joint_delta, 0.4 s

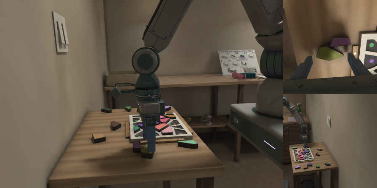R joints -25 32 -17 121 19 30 -14, 481 79 39, 0 1 -100, 12 -99 -1, 80. Torso joints 495. Base. Camera 494 641 288, 1 -98 -20, -100 0 -3

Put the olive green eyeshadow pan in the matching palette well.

R510519513500510480492500 B500500500
